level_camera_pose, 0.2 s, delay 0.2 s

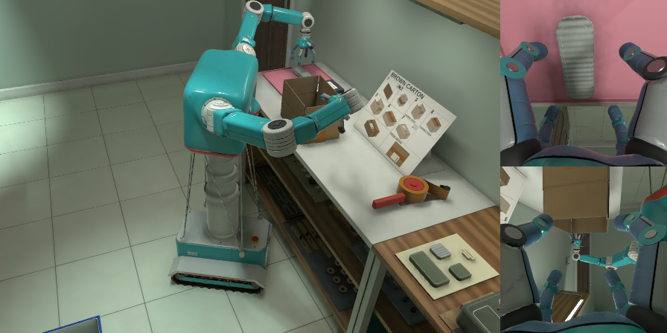R 327 831 1432, -8 58 81, -75 -57 34, 85, tips 0 -49 123, 49 0 123, 0 49 123, -49 0 123. L 307 1001 2240, 0 100 0, -40 0 -92, 97, tips 0 55 124, 56 0 123, 0 -55 123, -55 0 123. Base. Camera 1112, 1 61 79, 100 -2 0
R582708608492558581425443534085t500500500i500500500m500500500r500500500 L577750810500600500460500408097t500500500i500500500m500500500r500500500 B500500500

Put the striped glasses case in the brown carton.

R582708608492558581425443534086 L577754815501600501461501408098t500501500m500499500r499500500
